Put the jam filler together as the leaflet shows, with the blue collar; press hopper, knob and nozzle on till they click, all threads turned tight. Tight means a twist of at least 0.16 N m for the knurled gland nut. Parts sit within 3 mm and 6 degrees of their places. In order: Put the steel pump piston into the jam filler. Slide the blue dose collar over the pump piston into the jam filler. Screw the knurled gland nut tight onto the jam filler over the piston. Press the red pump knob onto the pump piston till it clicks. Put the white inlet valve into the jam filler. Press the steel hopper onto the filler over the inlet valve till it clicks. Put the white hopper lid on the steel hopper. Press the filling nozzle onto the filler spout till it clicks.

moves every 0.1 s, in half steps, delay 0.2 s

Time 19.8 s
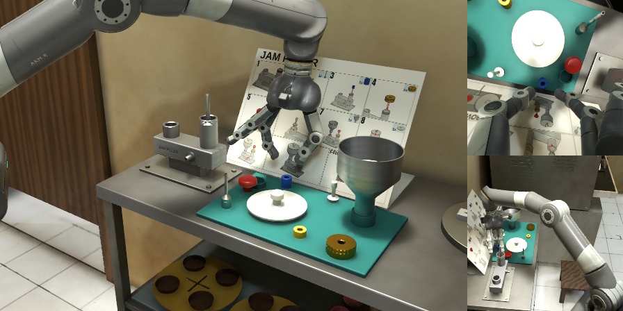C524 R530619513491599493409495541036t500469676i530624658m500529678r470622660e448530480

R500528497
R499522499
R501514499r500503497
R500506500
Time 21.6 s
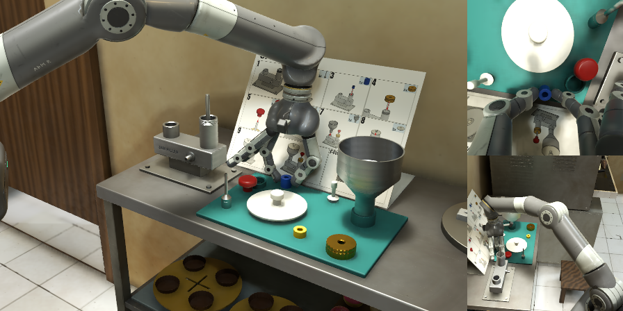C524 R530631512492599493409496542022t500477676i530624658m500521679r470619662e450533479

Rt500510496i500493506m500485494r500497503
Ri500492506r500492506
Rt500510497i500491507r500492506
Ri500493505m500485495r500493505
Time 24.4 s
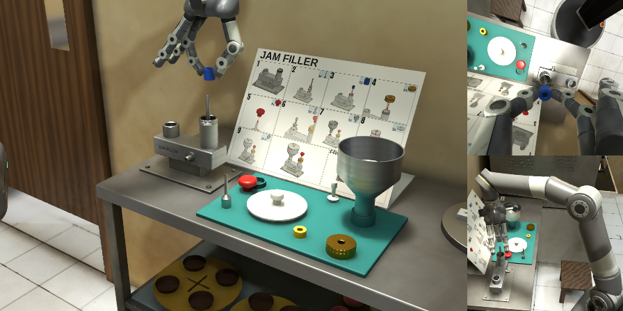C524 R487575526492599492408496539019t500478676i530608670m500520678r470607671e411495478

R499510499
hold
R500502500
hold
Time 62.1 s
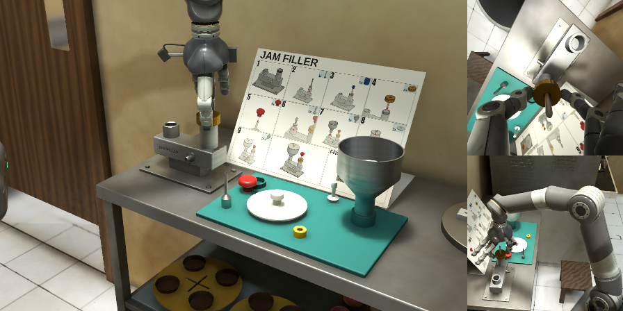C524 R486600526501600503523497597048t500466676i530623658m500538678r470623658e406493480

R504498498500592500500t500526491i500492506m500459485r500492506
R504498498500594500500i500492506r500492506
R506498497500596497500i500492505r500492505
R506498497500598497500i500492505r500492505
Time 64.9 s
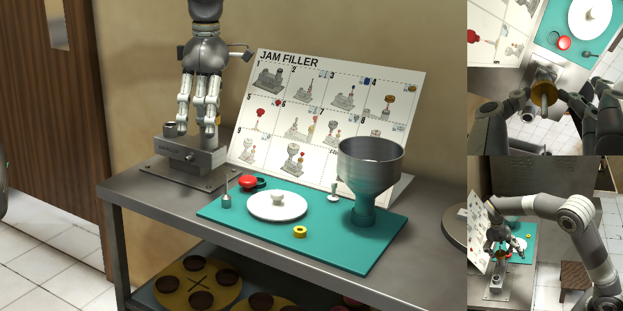C524 R486600527499600497477497403046t500463676i530595677m500532678r470595676e402495494

R505498477497532500500
R505498477497536500500m500464485
R506498478497536500500
R506498478497536500500
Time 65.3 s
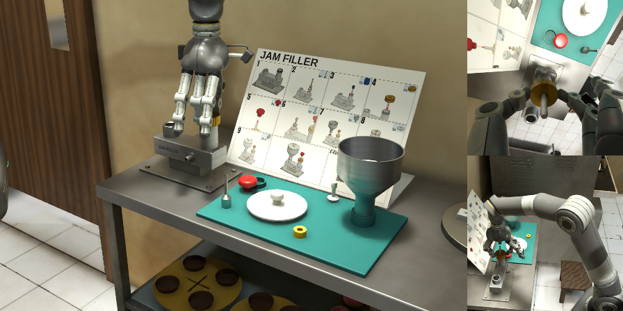C524 R486600526499600498462498408046t500462676i530595677m500531678r470595676e401495495

R506498478496534499500
R506498478496522499500
hold
hold
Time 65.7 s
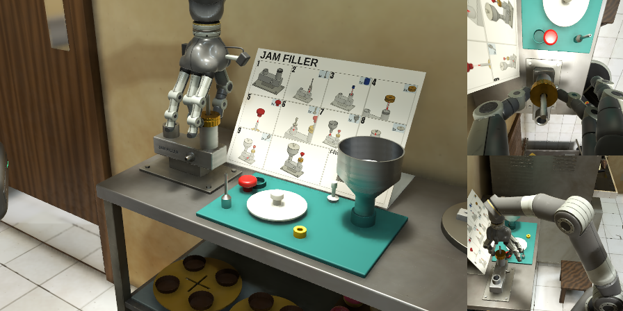C524 R486600526499600498440498420046t500462676i530595677m500531677r470595676e401495496

R506500476497498500500t500524493m500473490
R507500474499494501500t500508499m500490498
R506498476499486501500t500499500m500501500
R503500481497474500500t500499500m500504501
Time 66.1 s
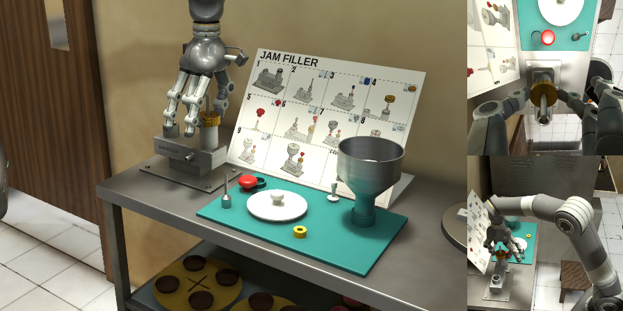C524 R487600526499600498440498420046t500461676i530595677m500530677r470595676e401495496

R497502492499454501500t500500499m500507501
R497502494499434501500t500500499m500507500
R494502500499414501500t500499499i500515492m500509500r500514493
R493502499499400501500i500520488r500517491
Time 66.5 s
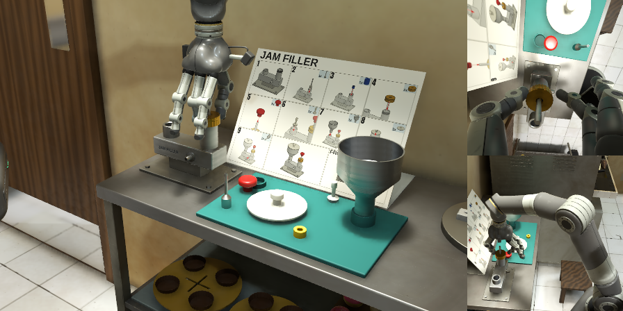C524 R488600523500600497463497407057t500454676i530595677m500533678r470595676e402495494

R496502496499396501500t500503500i500520487r500517490
R500502494500394503500t500505500i500515489r500516489
R501502493500394503500i500511492m500501500r500513490
R500500494499396501500t500506500i500507494
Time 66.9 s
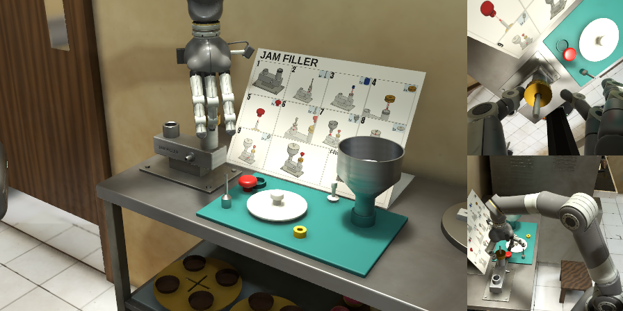C524 R487600524501600497536497407068t500450676i530615665m500541678r470613666e402494490

R501500496500398500500t500507500r500503497
R500500497500400500500i500501499r500505496
R500500497500402500500i500503497
R500500500500402500500t500502500i500503497r500503497
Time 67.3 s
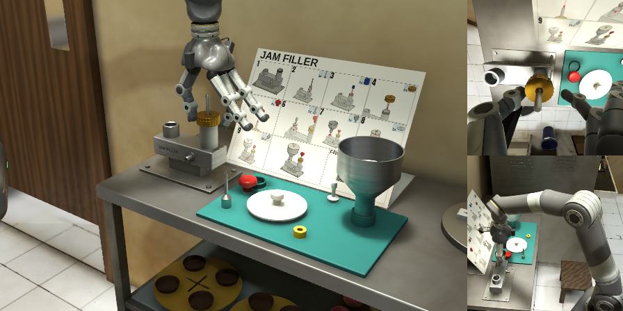C524 R487600523503600498592497460064t500454676i530620661m500541678r470621661e403493486

R500500500499402501500i500505496
R500500500500404503500t500499500
R500500500501420501500i500505496
R500500500500442500500i500503497
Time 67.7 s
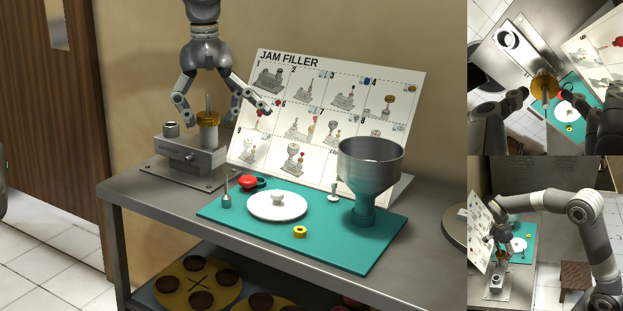C524 R487600523503600500594498535062t500457676i530621660m500541678r470624657e404493483

R500498500500468500500
hold
R500500500
hold
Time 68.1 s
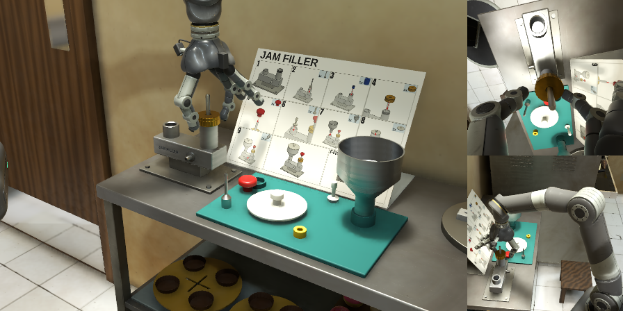C524 R487600523502600501574498568062t500456676i530625657m500541678r470624657e405492481

Rt500502500m500499500
R499500507t500505500m500496500
R495500517500502500500
R495502517500512500500t500505500m500496500
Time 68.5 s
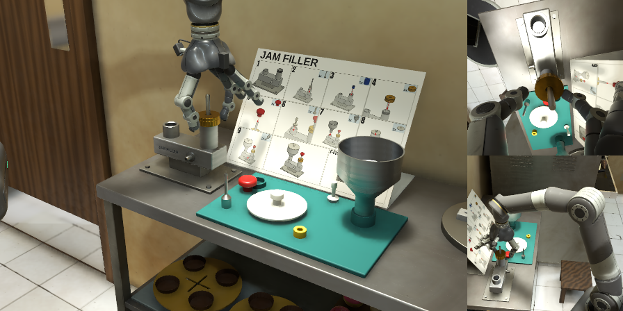C524 R487600523502600501574498567062t500457676i530625656m500541678r470624657e405493482

R496500507500522500500t500505500m500496500
R500500500500540500500t500505500m500496500
R501500499500558500500t500505500m500501500
R500500500500560500500t500501500m500501500
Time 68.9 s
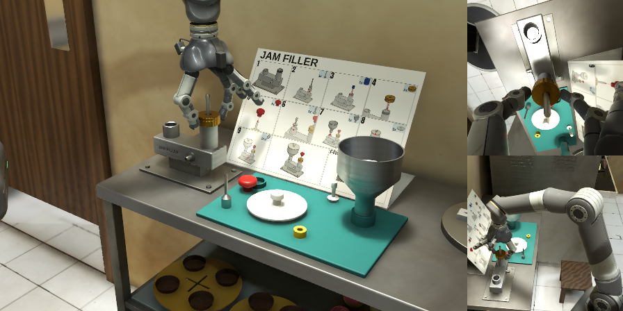C524 R487600526502600501582498557052t500462676i530625656m500537678r470624657e405493483

R500500500500552500500t500507498i500498502m500488498r500498502
R500500500500550500500t500518495i500493506m500473493r500493506
R500500503500554500500t500527490i500493506m500461485r500493506
R500500503500556500500t500528490i500492506m500462485r500492506
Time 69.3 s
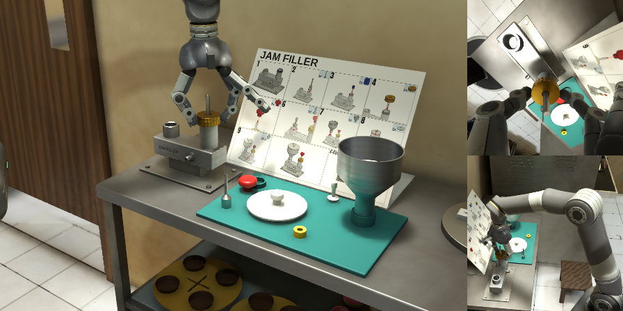C524 R487601526502600500599498516048t500464676i530624657m500535678r470623658e404493485

R500498503500556500500t500529490i500492506m500462485r500492506
R503498503500558500500i500492506r500492506
R503498503500558500500i500492505r500492505
R504498501499558499500i500492505r500492505
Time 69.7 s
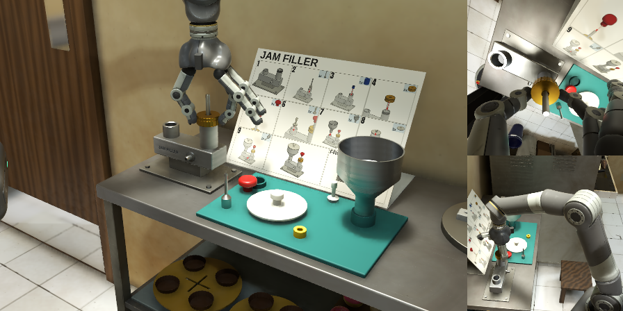C524 R486601526501600499596498472045t500465676i530614665m500533677r470613666e403493487

R504498501499558499500i500492505r500492505
R506498500501556499500i500492505m500462485r500492505
R508498500501556499500i500492504
R508498500499558499500
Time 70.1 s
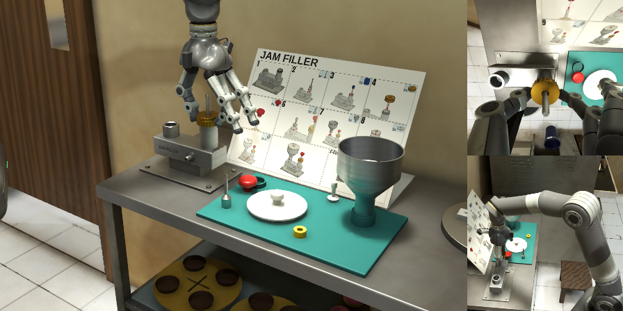C524 R486601526501600497574498433045t500465676i530604672m500533677r470604672e403493489

R507498498499558499500i500496502r500499500
R508498497501558499500i500496501
R510498495501558499500
R510498495499556499500r500497501
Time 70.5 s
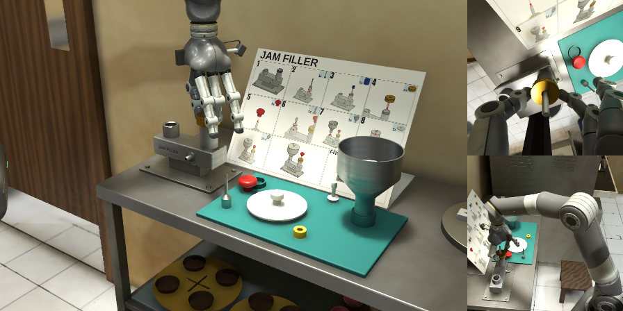C524 R485601526500600497537498407045t500465676i530597675m500533677r470599675e402494492

R511498494499558499500
R510498492499558499500
R510498492499556499500r500498501
R509498490499540499500
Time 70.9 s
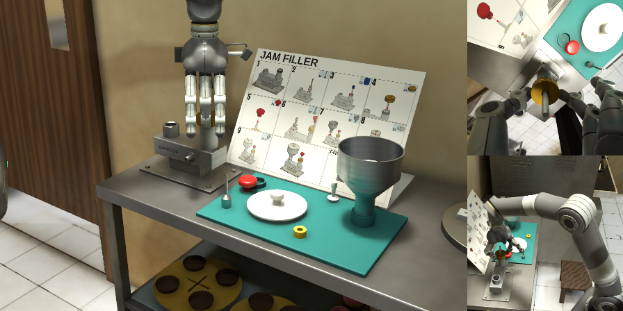C524 R485601527498600498493498400045t500465676i530594676m500533677r470596676e402495494

R509498490499518499500
hold
hold
R513496482499498499500t500519495m500474492
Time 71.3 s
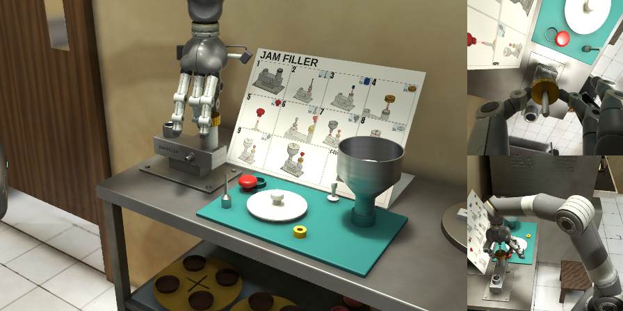C524 R485601527498600498470497405045t500465676i530594676m500533677r470595676e402495495

R519494476499496499500t500504499m500494499
R519494476499488499500t500499500m500501500
R519496479499474499500t500499500m500503500
R511498485500454500500t500501499m500505500
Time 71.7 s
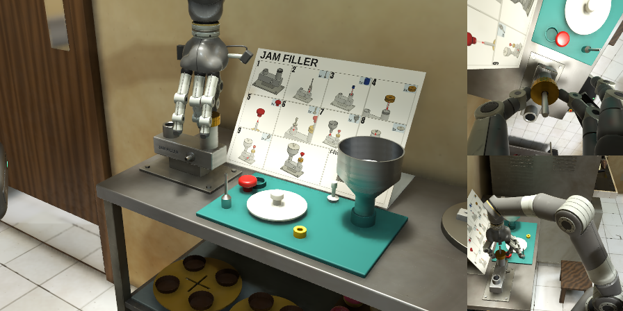C524 R486600527498600498473497404049t500461676i530594676m500533678r470595676e402495495

R502500491500434500500t500500499i500504498m500506500r500504498
R498500493499416499500t500500499i500514493m500506500r500516491
R497500494499402499500i500522488m500505500r500517491
R497500494500398500500i500518489r500516490
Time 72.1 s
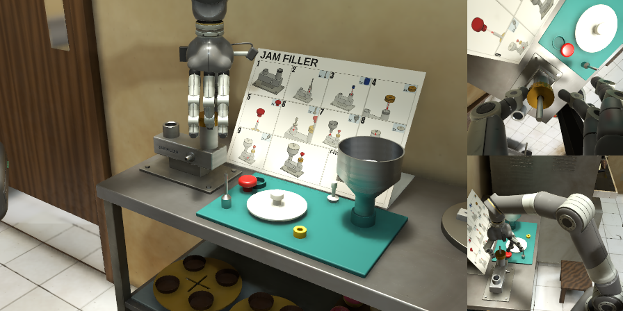C524 R488600525499600497514497401061t500454676i530596675m500538677r470597675e403494492

R500500494500396500500i500513491m500502501r500515489
R501500496500398500500t500505500i500510492r500511491
R501498496500400500500t500505499r500508493
R501500496500400500500t500505499i500505496
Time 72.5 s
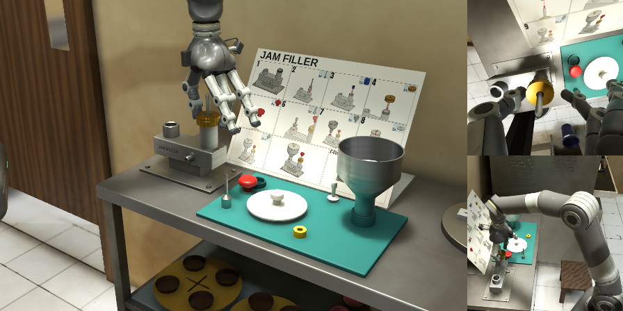C524 R488600525502600498579497439066t500453676i530618662m500542678r470619662e403493488

R500500497500400500500t500505500
R500500500500402500500t500504500r500501499
R500500500500404500500t500501500
R500500500500404500500t500498500
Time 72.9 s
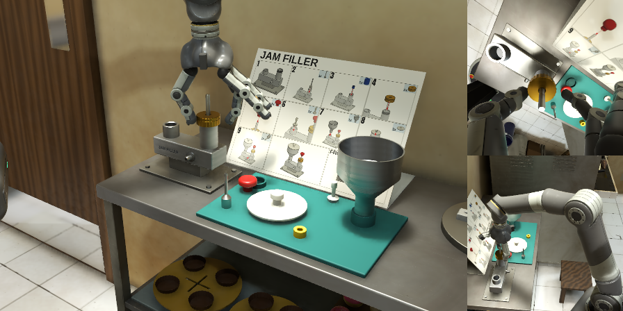C524 R488600524503600500599497512062t500458675i530625657m500542678r470624657e404493484

R500498500500404500500
R500498500499418501500
R501500499499440501500
R501502499500466500500
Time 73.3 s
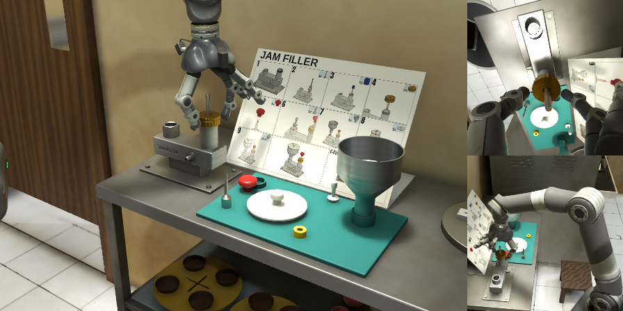C524 R488600525503600502565497576062t500457675i530625657m500542678r470624657e406493481

R500500500500488500500
hold
hold
Rt500500501m500499500
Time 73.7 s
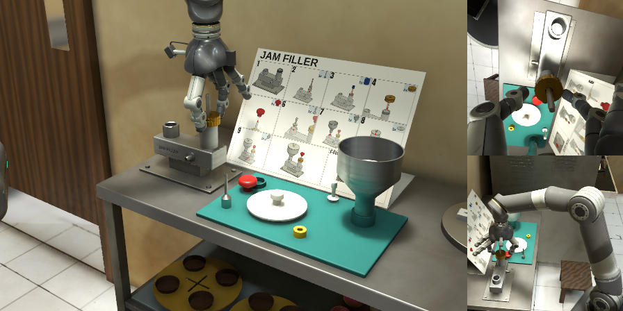C524 R488600524502600502546497589063t500457675i530625657m500542678r470624657e406493480

R495502506500502500500t500504501m500495500
R491504510500506500500t500505500
R493502507500514500500t500505500m500495500
R497500503500526500500t500505500m500499500
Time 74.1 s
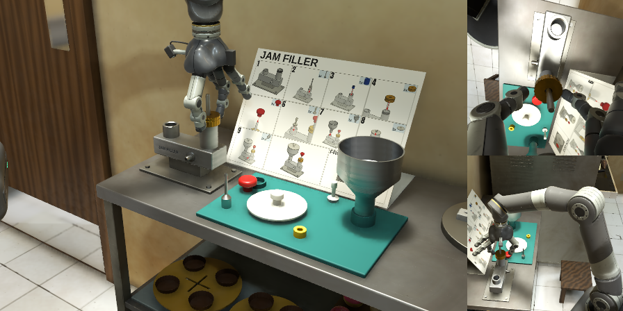C524 R487600525502600502547497588059t500458676i530625657m500540678r470624657e406493481

R500500500500546500500t500505500
R501500499500562500500t500505500
R500498500500558500500t500505500
R499498499500550500500t500505499i500499501m500492498r500500501
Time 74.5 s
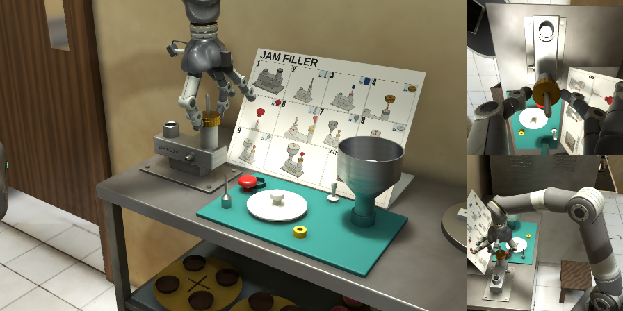C524 R487601526502600501570498571052t500464676i530625657m500539678r470624657e405493482

R499500501500550500500t500515496i500495504m500477494r500496504
R500500503500554500500t500524491i500493506m500463487r500493506
R501500501500558500500t500527490i500493506m500460485r500493506
R503498500501558499500t500528490i500492506m500460485r500492506
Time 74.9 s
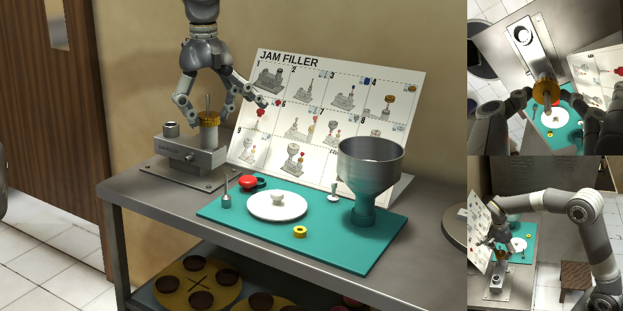C524 R486601526502600500593498537047t500466676i530622659m500535678r470623659e404493484

R503498500501558499500i500492506r500492506
R500500500500488500500i500492506r500492506
Ri500492505m500463485r500492505
Rt500528490i500492505r500492505
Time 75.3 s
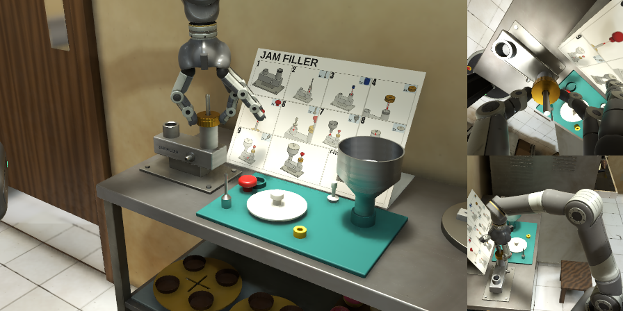C524 R486601525503600500600498501044t500466676i530613667m500533677r470613666e404493485

R499500507i500494504r500493504
Ri500494504r500493504
R500500508500500500500
R501500511500512500500i500499500r500495502
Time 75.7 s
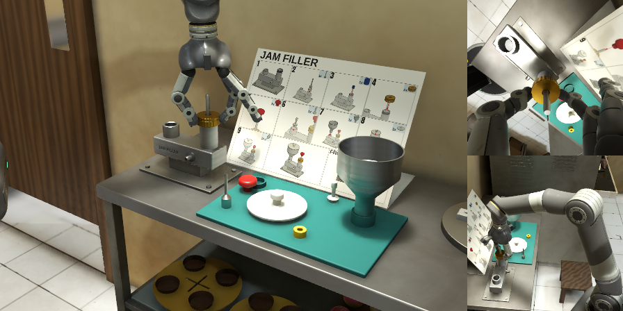C524 R486601525503600499599498514044t500466675i530604672m500533677r470604672e404493485

R501500514501524501500
R501500514501528501500i500501499r500497501
R502500513500528500500i500497501r500497501
R502500513501516499500
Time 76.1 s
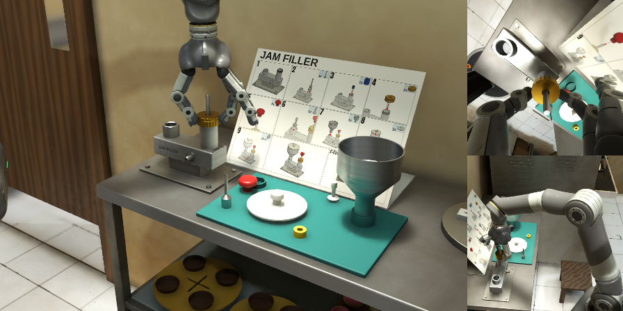C524 R486601525502600499600498501044t500466676i530602674m500533677r470598675e404493486

Ri500496502m500462485r500498501
Ri500496502
hold
Rt500520494i500499500m500472491
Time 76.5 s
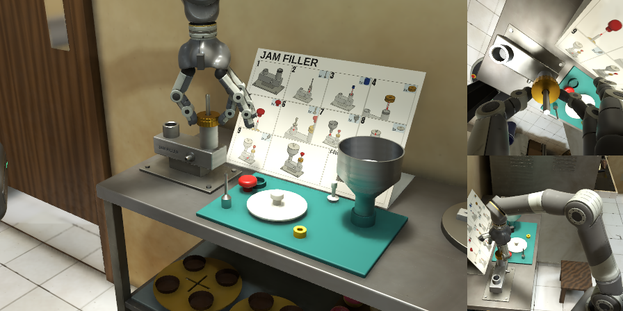C524 R486601525502600499600498493044t500466676i530598675m500533677r470595676e404493486

Rt500506499i500501499m500492499
R503496514t500499500i500502499m500501500
R502486515t500498500m500502500
R501472511t500498500m500503500
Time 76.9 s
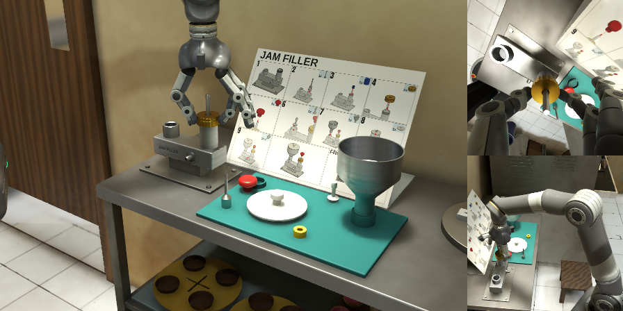C524 R486600525502600499600498493047t500464676i530596676m500534678r470595676e404493486

R500450503500502500500t500497500i500502499m500503500r500502499
R501438490t500492500i500514492m500508500r500515492
R502452459500502500500t500493500i500519489m500506500r500520489
R509480427500504500500i500518488r500520488
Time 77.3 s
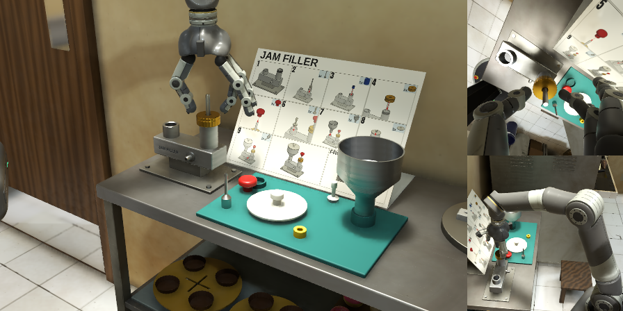C524 R487590526503600499600497491057t500459676i530601673m500539678r470599674e401491484

R533522414501506501500i500513490r500515489
R555558425501508501500i500505496r500510492
R567574456500508500500i500509492
R567572483500508497500i500505496r500505496
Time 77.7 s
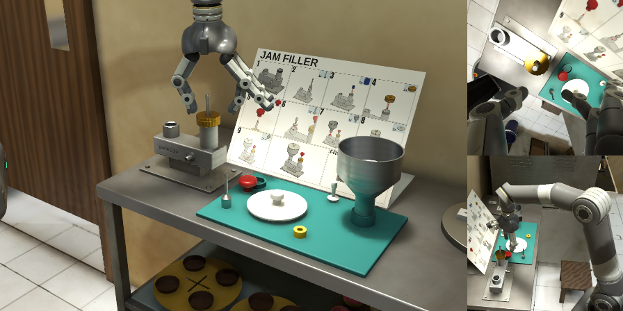C524 R493594510502600500599498487065t500455676i530618663m500542678r470620661e404492481

R558566499500506497500i500505496
R547560508500504497500
R530552509r500502498
R515542508
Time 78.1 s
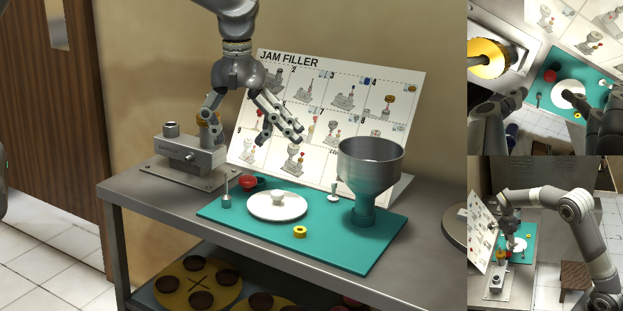C524 R506609508502600500598497482065t500455676i530623658m500543678r470623659e417500485

R504528504i500502498
R501518501
R499510501
Rr500503497
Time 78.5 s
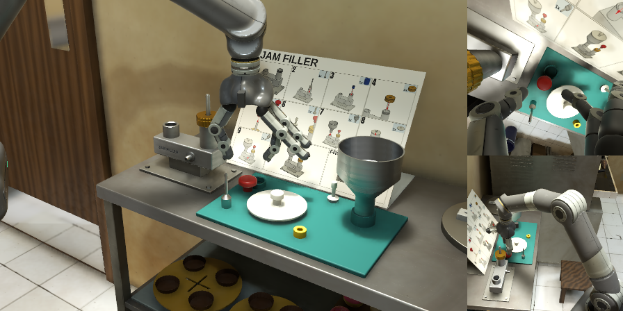C524 R508616509503600500598497482065t500455676i530623659m500543678r470623659e421503486

Ri500503497
R500500500
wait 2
R500512497t500505500i500502498m500495500r500502498
R501524493t500507499i500501499m500490499r500501499
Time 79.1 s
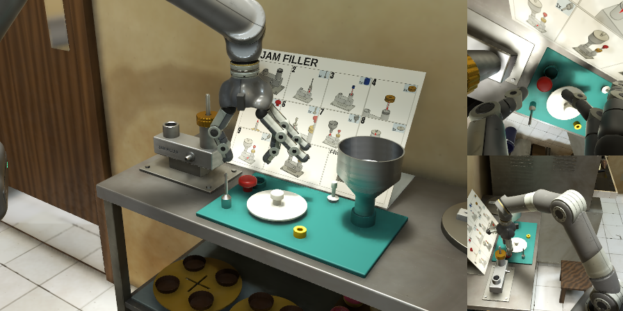C524 R508617509504600500598496482065t500455676i530622659m500543678r470622659e421503486

R501530493500498500500t500503500i500503498m500497500r500502498
R498528496t500507499i500502498m500491499r500502498
R499522499t500501500i500503497m500502501r500505496
R500514500
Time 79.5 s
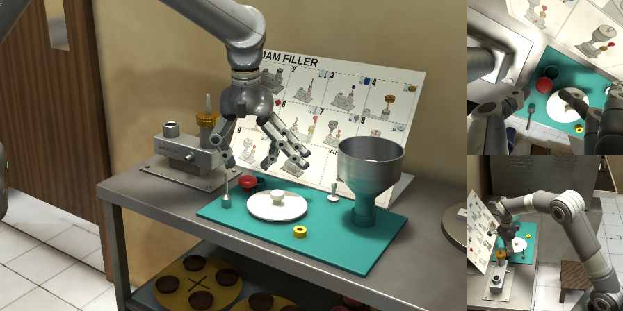C524 R509622508503600500598497483054t500459676i530623659m500536678r470621660e423504486

R500506500r500503497
R500502500
hold
hold
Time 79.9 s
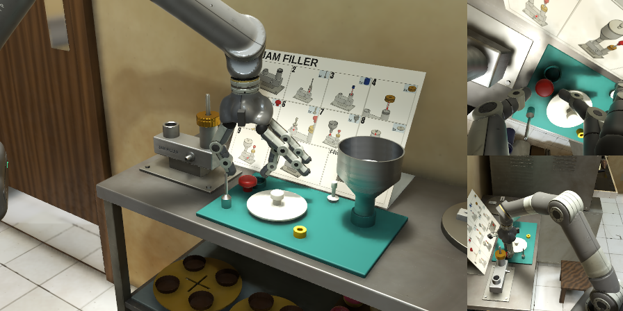C524 R508625508504600500598496483054t500461676i530625657m500538678r470625657e424505487

hold
R500514500t500505500m500494500
R500528500
R500528500m500494500
R500518500t500505500m500494500
